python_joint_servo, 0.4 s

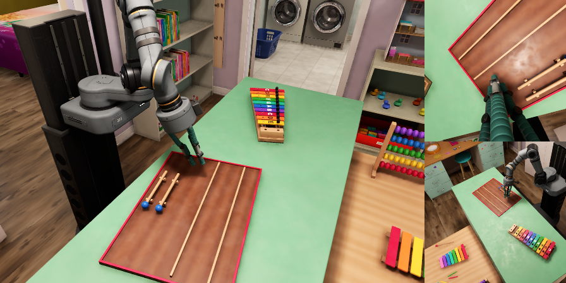R joints -18 57 11 129 22 41 -90, 509 -72 72, 31 16 -94, 26 -96 -8, 21. Torso joints 704. Base. Camera 876 -710 665, -36 73 -58, 89 46 2
arm.servo_j([-0.318, 0.996, 0.198, 2.250, 0.386, 0.723, -1.575])
arm.gripper.move(0.021)
torso.move(0.704)
base.move(0.000, 0.000, 0.000)

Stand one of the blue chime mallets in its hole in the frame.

arm.servo_j([-0.183, 0.931, 0.232, 2.143, 0.013, 0.836, -1.630])
